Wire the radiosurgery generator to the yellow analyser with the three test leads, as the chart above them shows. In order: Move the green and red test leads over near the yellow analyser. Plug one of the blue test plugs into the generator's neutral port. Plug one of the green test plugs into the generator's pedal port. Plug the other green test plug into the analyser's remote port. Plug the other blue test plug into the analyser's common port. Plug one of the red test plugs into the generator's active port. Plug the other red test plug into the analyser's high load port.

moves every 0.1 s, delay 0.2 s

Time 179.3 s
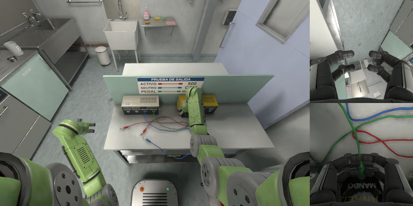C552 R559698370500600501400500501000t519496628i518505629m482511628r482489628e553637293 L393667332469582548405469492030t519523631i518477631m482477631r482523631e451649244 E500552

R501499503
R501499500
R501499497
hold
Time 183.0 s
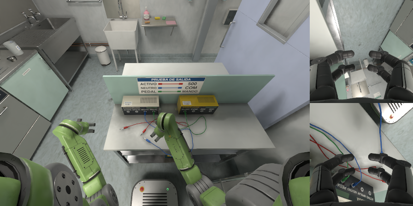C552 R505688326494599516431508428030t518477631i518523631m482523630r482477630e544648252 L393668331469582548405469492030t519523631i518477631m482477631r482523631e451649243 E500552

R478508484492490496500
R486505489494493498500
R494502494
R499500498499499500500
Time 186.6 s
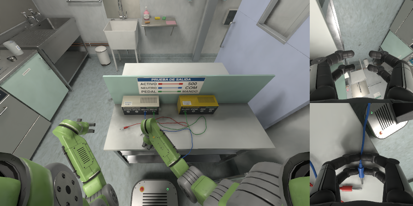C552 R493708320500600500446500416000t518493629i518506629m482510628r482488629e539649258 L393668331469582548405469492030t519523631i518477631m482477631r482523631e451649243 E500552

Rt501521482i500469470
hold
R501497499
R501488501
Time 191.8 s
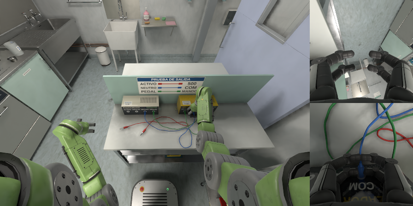C552 R575699370500600501400500503000t519494628i518503628m482510627r482488628e559635296 L393667332469582548405469492030t519523631i518477631m482477631r482523631e451649244 E500552

R500499499
R500499497
R500499497
hold
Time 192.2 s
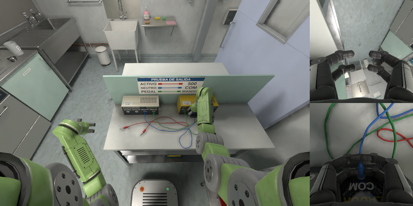C552 R575698369500600501400500503000t519494628i518503628m482510627r482488628e559636293 L393668331469582548405469492030t519523631i518477631m482477631r482523631e451649243 E500552

hold
hold
R499500499t499521483i500470471
R499500500t499514489i500478481m500477484r500525482
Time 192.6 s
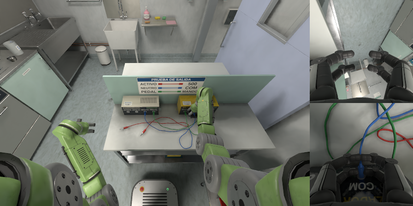C552 R575698368500600501400500502000t519494628i518503628m482510627r482488628e559636291 L393668331469582548405469492030t519523631i518477631m482477631r482523631e451649242 E500552

Rt500498498i500499496m500495497r500508496
Rt500486503i500515502m500509503r500493502
Rt501486501i500516501m500511503r500491502
Rt500485502i500518502m500512503r500490501
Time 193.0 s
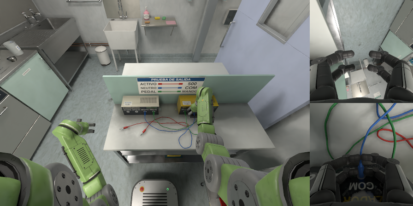C552 R575698368501600501400501502000t518492629i518506629m482511628r482487629e559635292 L393668331469582548405469492030t519523631i518477631m482477631r482523631e451649243 E500552

Rt500495500i500509501m500507502r500494501
Ri500502500m500502500r500498500
Rt500502500r500501500
R500498498m500499500
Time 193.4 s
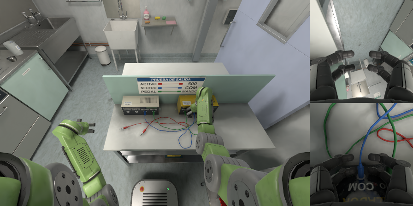C552 R575699368501600500400501502029t518477630i518523630m482522631r482478631e559635292 L393668331469582548405469492030t519523631i518477631m482477631r482523631e451649242 E500552

hold
hold
hold
R500489493t500498500i500502500m500502500r500498500 L504501501500497498500
R501478486 L508503502500493495500
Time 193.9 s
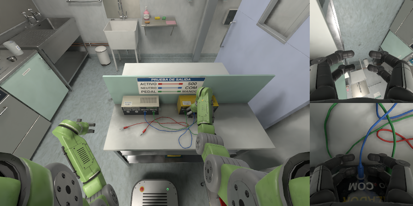C552 R575698368501600501400501502026t518479630i518521630m482521631r482479631e559636292 L393668331469582548405469492030t519523631i518477631m482477631r482523631e451649242 E500552

R503471479501500500500 L513504502501490492500
R506468474503500498500 L516505503501487491500
R515470470507500495500 L518507504501486490500
R524474468510500493500 L517507505501486489500
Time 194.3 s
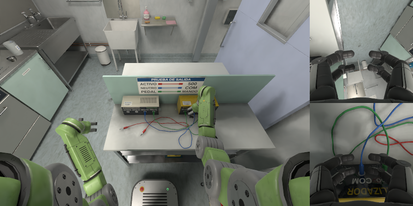C552 R575691363501600501400501502030t518477630i518523630m482523631r482477631e559637287 L396669331470584545405475483030t519523631i518477631m482477631r482523631e450649242 E500552

R530478466513499491500 L517507505502486489500
R534480466514499489500 L518507505502486489500
R534482466515500489500 L518507505501485489500
R534482467515500489500 L518507505501485489500
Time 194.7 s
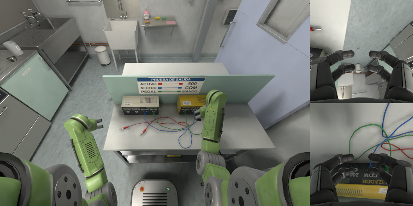C552 R584679351510598516401510503030t518477630i518523630m482523631r482477631e557643271 L404672334474587541408490463030t519523631i518477631m482477631r482523631e450649244 E500552

R533483468515499489500 L518507505501485489500
R530484470514499490500 L518507504500485490500
R523487477511500492500 L518507505500485491500
R516491484507501495500 L518507505500485491500
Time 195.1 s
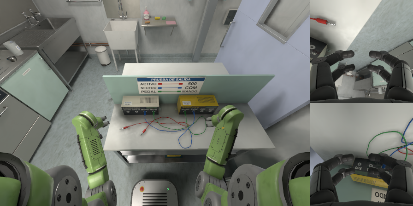C552 R601671336526588540404526506030t518477630i518523630m482523631r482477631e551649247 L413676337480591536420507440030t519523631i518477631m482477631r482523631e449649247 E500552

R509496492504500497500 L518507505500485491500
R503499497 L518507505499484491500
L518508505498484492500
L519507505498484493500
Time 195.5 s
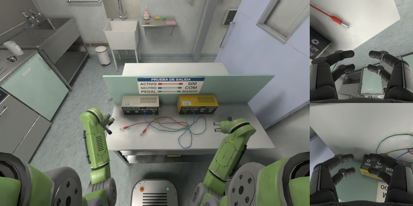C552 R607667331532582548406532509030t518477630i518523630m482523631r482477631e549650243 L420679339484593533435515426030t519523631i518477631m482477631r482523631e449650250 E500552

L518507505498484493500
L518507505498484493500
L518507504497483494500
L518507505496483494500
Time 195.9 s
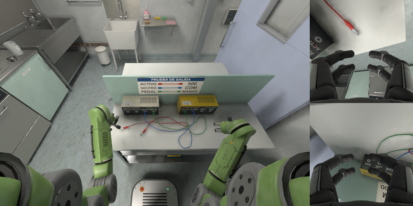C552 R607667331532582548406532508030t518477630i518523630m482523631r482477631e549650242 L429683341487596525460518410030t519523631i518477631m482477631r482523631e448649255 E500552

L518507505496484494500
L518507505496484495500
L518507505495483495500
L517507505495483495500
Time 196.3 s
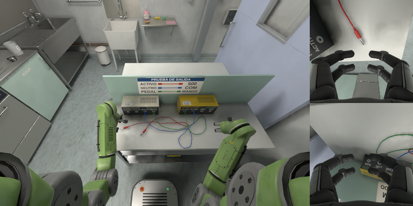C552 R607667331532582548406532508030t518477630i518523630m482523631r482477631e549650243 L436686343490598518482516403030t519523631i518477631m482477631r482523631e449649259 E500552

L517507504495484495500
L517507504495484495500
L517506504496484495500
L515506504496485495500
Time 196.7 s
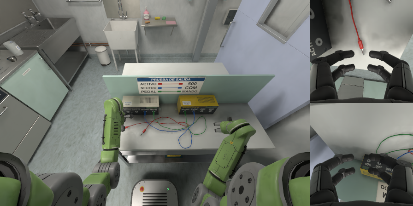C552 R607667331532582548406532508030t518477630i518523630m482523631r482477631e548650242 L444689345493599508508508401030t519523631i518477631m482477631r482523631e450648266 E500552

L512505503497489496500
L508503502498492497500
L504501500
hold
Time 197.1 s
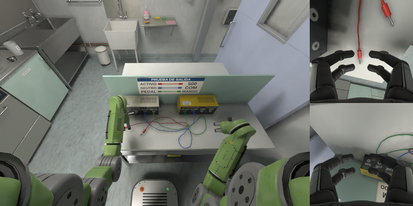C552 R607667331532582548406532508030t518477630i518523630m482523631r482477631e548650242 L451692347499600500530501405030t519523631i518477631m482477631r482523631e450646272 E500552

hold
hold
hold
hold
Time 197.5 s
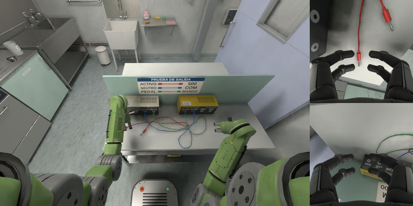C552 R607667331532582548406532508030t518477630i518523630m482523631r482477631e548650242 L452693347500600500532500405030t519523631i518477631m482477631r482523631e450646272 E500552

R500500499
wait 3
L498510501500499500500t500498500i500501500m500501500r500499500
L497521503t500493497i500509496m500510496r500490496
R499500499 L497527504500499500500t500497500i500502500m500502500r500498500
L497529502t500494498i500509496m500509496r500491496
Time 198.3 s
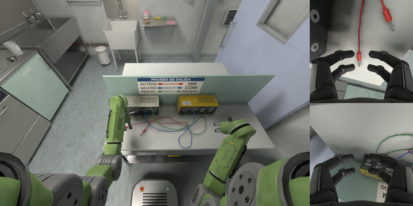C552 R607667331532582548406532508030t518477630i518523630m482523631r482477631e548650242 L451694348500600500533500406030t519523631i518477631m482477631r482523631e450647272 E500552

L498524501t500489495i500517491m500517491r500483491
L499517499t500501501i500498501m500498501r500502501
L500508499i500493504r500507504
Lt500508504m500490505r500511507
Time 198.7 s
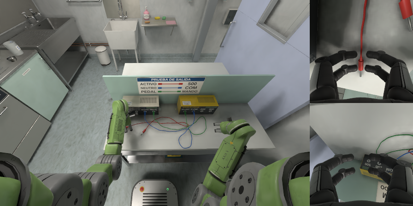C552 R607668330532582548406532508030t518477630i518523630m482523631r482477631e548650242 L450706349500600499534499406012t519515628i518487627m482487627r482513627e450648272 E500552

Lt500496501i500502502m500497502r500503503
Li500504501m500499501r500501501
Lt500493501
Lt500496500i500504500
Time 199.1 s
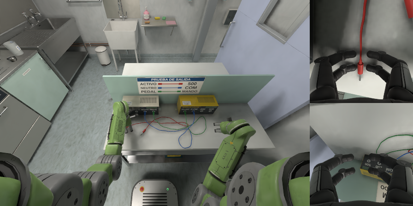C552 R607668331532582548406532508030t518477630i518523630m482523631r482477631e548650242 L450708350500600500534500406020t519518630i518482630m482481630r482519630e450648273 E500552

Li500505500
Lt500498500
Lt500498500i500505500
Li500504500
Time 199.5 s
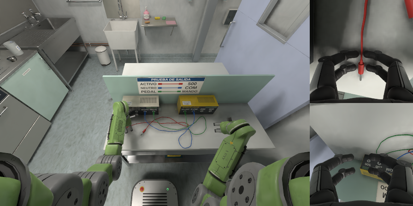C552 R607668331532582548406532508030t518477630i518523630m482523631r482477631e548650242 L450708350500600500534500406007t519511630i518488630m482481630r482519630e450648272 E500552

Lt500498500i500504500
Lt500498500i500505500
Lt500497500
Li500505500
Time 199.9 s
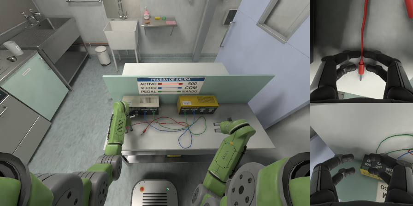C552 R607668331532582548406532508030t518477630i518523630m482523631r482477631e548650242 L450708350500600500534500406002t519509630i518492630m482481630r482519630e450648272 E500552

Lt500497497i500508495m500508496r500492496
Lt500487490i500521484m500523487r500477487
Lt500479482i500531470m500532475r500467475
Lt500477480i500533467m500529476r500470476
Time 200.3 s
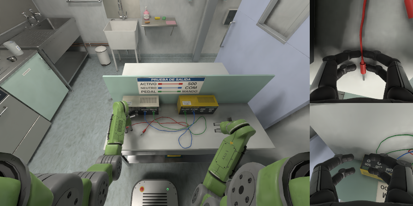C552 R607668331532582548406532508030t518477630i518523630m482523631r482477631e548650242 L450708350500600500534500406000t519509631i518493631m482482630r482518630e450648272 E500552

R500499499 Lt499479483i500532470m500528478r500471477
Lt499480486i500531473
Li500531475
Li500531474
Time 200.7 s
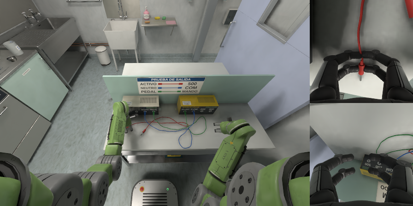C552 R607668330532582548406532508030t518477630i518523630m482523631r482477631e548650242 L450708349500600500534500406000t519506626i518495626m482489627r482512627e450648272 E500552

Lt500481485
Lt500480483i500533471m500528477r500471477
Lm500529477
L500491499r500470477
